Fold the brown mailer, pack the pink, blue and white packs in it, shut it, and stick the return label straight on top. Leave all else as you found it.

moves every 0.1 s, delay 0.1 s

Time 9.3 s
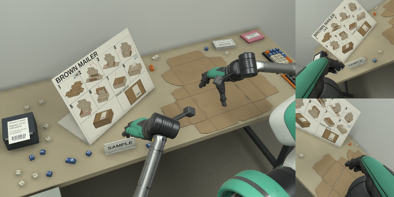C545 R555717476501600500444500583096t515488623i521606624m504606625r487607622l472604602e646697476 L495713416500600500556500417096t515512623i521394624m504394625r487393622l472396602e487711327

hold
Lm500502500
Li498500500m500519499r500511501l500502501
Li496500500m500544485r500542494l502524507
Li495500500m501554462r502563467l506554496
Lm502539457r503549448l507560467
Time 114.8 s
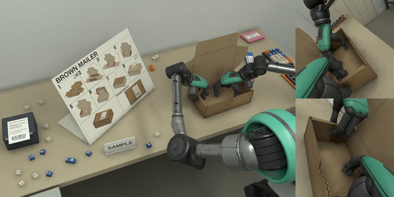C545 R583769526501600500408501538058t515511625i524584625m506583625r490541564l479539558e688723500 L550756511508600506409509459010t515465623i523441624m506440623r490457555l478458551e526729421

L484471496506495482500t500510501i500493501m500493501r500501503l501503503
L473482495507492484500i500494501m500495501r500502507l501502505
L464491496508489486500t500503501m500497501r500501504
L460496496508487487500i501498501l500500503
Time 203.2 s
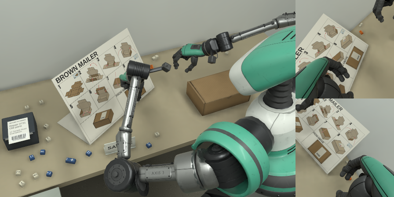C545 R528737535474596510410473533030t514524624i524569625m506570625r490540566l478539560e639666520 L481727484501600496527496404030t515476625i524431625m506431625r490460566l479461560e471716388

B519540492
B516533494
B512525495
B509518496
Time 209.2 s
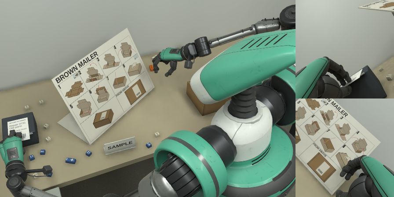C545 R511737530474596510410472535030t515524624i524569625m506570625r490540566l478539560e624666513 L377754453473557577519582446005t515462625i524443626m506441625r490460566l479461560e468739371

Lt501485493i498510496m499509496r500500497l501500497
Lt502480491i497512495m499511495
Lt502484493i497512496m499512495r500500497l501499497
Li498512496r500500497
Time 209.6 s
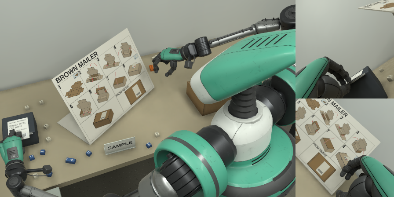C545 R512737530474596510411472535030t515524624i524569625m506570625r490540566l478539560e624666513 L377753454473557578518582446000t515457623i523444625m506443625r490460563l479461557e467739371

Lr500500497l500500498
Lr500500497l500500498
L500504500m500510495l500500498
L500503500r500499497l500499498
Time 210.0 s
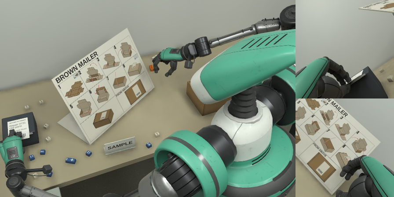C545 R511737530474596510410472535030t515524624i524569625m506570625r490540566l478539560e624666513 L377753454473557578518582446000t515457623i524445625m506444625r490460560l479460554e467739371

L500500500
L500495501
L500492501r499499499l500499498e498496495
L500489501e497496494
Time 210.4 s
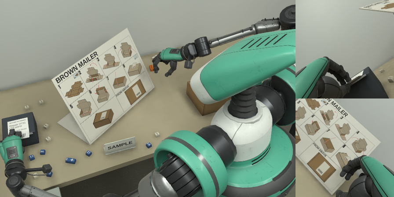C545 R511737530474596510410472535030t515524624i524569625m506570625r490540566l478539560e624666513 L377752454473557578519582446000t515457623i524445625m506445625r490459557l479459552e467738370

L500482500
L501476498r500499499
L502468495
L502463493
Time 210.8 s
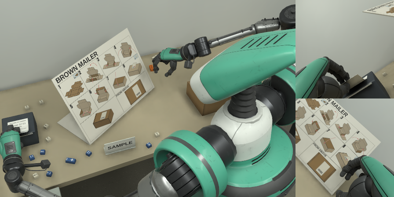C545 R511737530474596510410472535030t515524624i524569625m506570625r490540566l478539560e624666513 L377744454473558577519582446000t515456623i524446625m506446624r490458556l478458551e466737366

L503460491
L504461490
L503475493
hold
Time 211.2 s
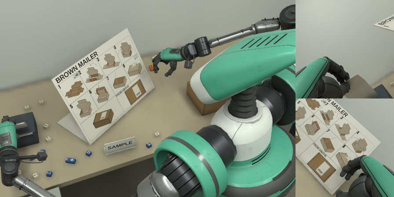C545 R511737530474596510410472535030t515524624i524569625m506570625r490540566l478539560e624666513 L378729450473558577519582445000t515456623i524446625m506446624r490458556l478458551e465734359

L500499500
hold
hold
hold
